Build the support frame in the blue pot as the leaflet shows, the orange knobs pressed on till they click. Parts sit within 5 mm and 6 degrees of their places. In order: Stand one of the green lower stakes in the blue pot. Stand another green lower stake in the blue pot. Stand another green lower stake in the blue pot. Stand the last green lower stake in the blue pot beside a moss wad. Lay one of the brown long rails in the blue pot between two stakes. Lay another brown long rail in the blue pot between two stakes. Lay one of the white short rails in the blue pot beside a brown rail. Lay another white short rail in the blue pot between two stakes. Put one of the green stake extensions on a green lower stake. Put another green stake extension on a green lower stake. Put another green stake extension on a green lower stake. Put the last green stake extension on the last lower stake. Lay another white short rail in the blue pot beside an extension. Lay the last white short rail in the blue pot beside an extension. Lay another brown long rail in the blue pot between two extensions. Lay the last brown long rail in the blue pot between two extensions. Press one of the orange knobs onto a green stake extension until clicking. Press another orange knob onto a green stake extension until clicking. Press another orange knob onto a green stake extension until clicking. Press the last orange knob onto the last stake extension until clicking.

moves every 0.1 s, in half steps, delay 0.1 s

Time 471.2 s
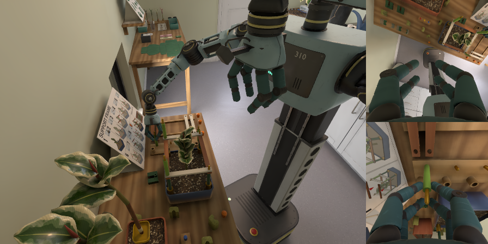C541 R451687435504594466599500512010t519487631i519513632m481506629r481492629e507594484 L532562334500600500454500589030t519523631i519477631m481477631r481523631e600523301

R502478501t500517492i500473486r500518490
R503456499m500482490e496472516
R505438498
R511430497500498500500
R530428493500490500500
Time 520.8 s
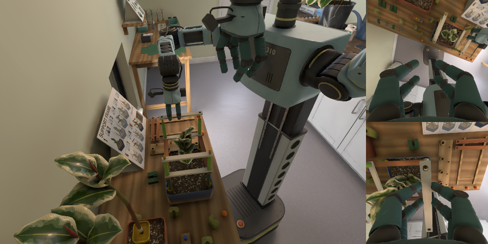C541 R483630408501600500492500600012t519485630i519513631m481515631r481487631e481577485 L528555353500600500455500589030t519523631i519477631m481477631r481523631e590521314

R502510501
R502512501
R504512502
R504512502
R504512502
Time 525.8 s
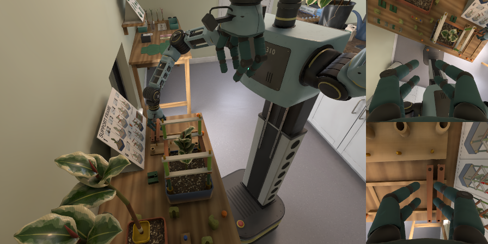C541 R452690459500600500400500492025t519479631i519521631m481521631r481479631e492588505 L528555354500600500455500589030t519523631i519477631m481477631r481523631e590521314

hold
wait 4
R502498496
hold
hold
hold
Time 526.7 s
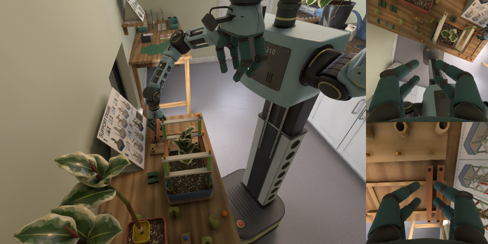C541 R452690459500600500400500491025t519479631i519521631m481521631r481479631e493588505 L528555354500600500455500589030t519523631i519477631m481477631r481523631e590521314

hold
R501526503
R498554504
R500574504
R502574501
R506558501500500500500
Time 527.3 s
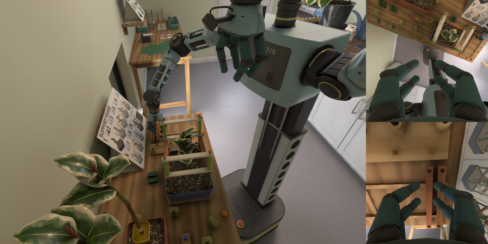C541 R452696459500600500400500491025t519479631i519521631m481521631r481479631e492591502 L528555354500600500455500589030t519523631i519477631m481477631r481523631e590521314

R507538499
R508520502
hold
hold
hold
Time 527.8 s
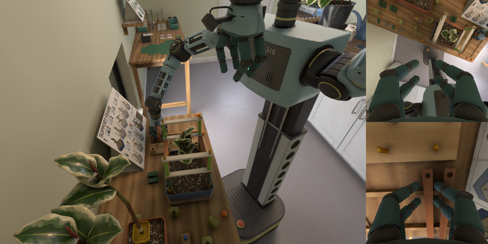C541 R452705459500600500400500491025t519479631i519521631m481521631r481479631e492596498 L528555354500600500455500589030t519523631i519477631m481477631r481523631e590521314

hold
R501498498t500505500i500490500m500490500r500505500
hold
R500498500t500505500i500495500m500495500r500505500
R500498500i500499500m500501500r500505500
Rt500508497i500489496m500489496r500512496
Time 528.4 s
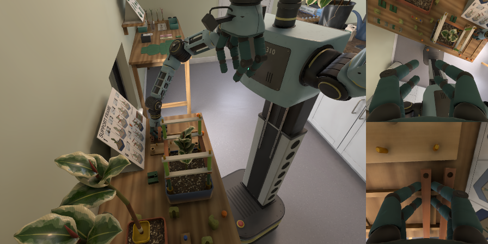C541 R452705459500600500400500491016t519483631i519514631m481514631r481482632e492596498 L528555354500600500455500589030t519523631i519477631m481477631r481523631e590521314

Rt500515493i500476488m500476488r500523489
Rt500520490i500467481m500467481r500530483
hold
Ri500469482r500528484
R503494499
R503476499
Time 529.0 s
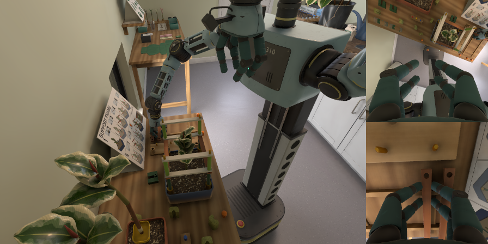C541 R452705459500600500400500491012t519486630i519513631m481513631r481486631e492596498 L528555354500600500455500589030t519523631i519477631m481477631r481523631e590521314

R503454499
R503428495
R503408486
R504388466
R502374447
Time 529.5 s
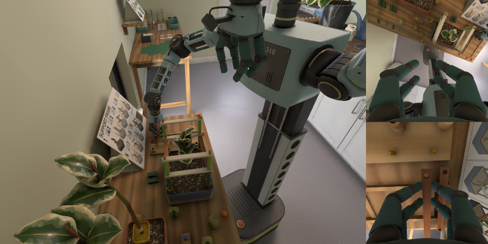C541 R452695459500600500400500491012t519486630i519513631m481513631r481486631e492591502 L528555354500600500455500589030t519523631i519477631m481477631r481523631e590521314

R501368427
R499368414
R499372405501498498500e474470471
R497376400e468472457
R495380394e464472443
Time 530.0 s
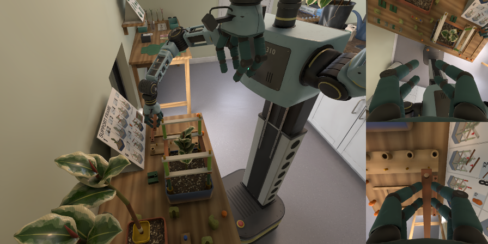C541 R452670445500600500400500491012t519486630i519513631m481513631r481486631e490583503 L528555354500600500455500589030t519523631i519477631m481477631r481523631e590521314

R494386389
R494392385
R494398380500498500500
R499408374
R505418366
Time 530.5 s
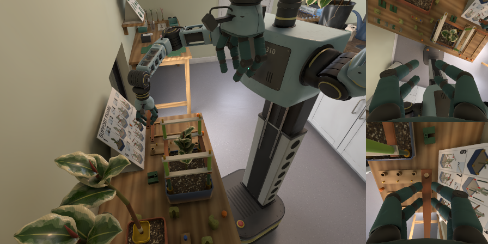C541 R450648423500600500400500490012t519486630i519513631m481513631r481486631e483578491 L528555354500600500455500589030t519523631i519477631m481477631r481523631e590521314

R521430362
R533438360
R548448361499498502500
R561454363
R571460365
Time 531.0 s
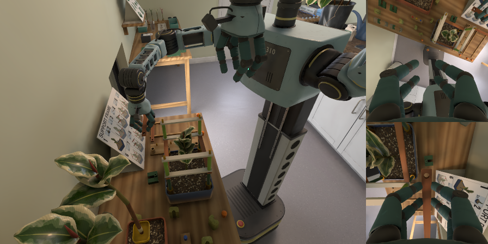C541 R453634396501600501401501489012t519486630i519513631m481513631r481486631e479575468 L528555353500600500455500589030t519523631i519477631m481477631r481523631e590521314

R575464374
R570472392
R560476414
R542484440
R527490464
